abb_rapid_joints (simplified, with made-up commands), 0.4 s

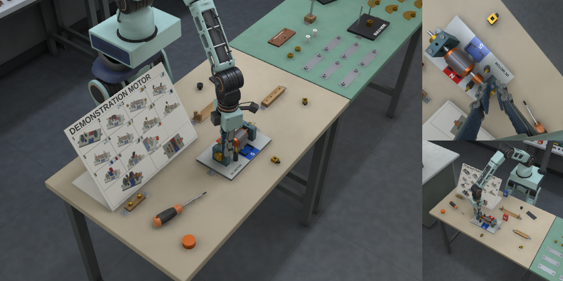R joints 12 48 -6 89 6 43 -82, 559 -156 90, 0 0 -100, 88 -48 0, 16. Torso joints 412. Base. Camera 1245 -1118 1301, -44 56 -71, 79 62 0
MoveAbsJ [12.3,48.0,-6.0,89.5,6.4,43.1,-82.4], v10, fine, tool0;
g_MoveTo 15.8;
Set_torso [412.5];
Set_base [0.0,0.0,0.0];

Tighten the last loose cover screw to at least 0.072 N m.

MoveAbsJ [21.2,48.3,6.8,89.1,-7.4,43.5,-126.4], v150, fine, tool0;
Set_base [0.0,-0.1,0.0];
